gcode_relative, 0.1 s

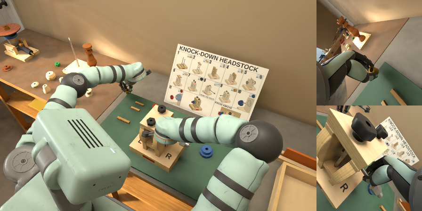R 455 -22 149, 0 -1 -100, 98 18 0, 7, tips 14 33 103, 18 54 106, 4 51 106. L 651 336 73, 0 0 -100, -18 -98 0, 15, tips 14 -25 104, 20 -54 105, 4 -51 106. Base. Camera -18 -257 908, 58 36 -74, 50 -87 -3

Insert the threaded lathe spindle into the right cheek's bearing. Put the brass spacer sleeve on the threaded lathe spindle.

T1 G91 G1 X0.0 Y0.0 Z0.0 A0.0 B0.0 C0.0 S5.8
T1 M100 (thumb) 0.0 -4.1 1.0
T1 M100 (index) 0.0 2.0 0.0
T1 M100 (middle) 0.0 3.0 1.0
T2 G91 G1 X0.0 Y0.0 Z0.0 A0.0 B0.0 C0.0 S0.0
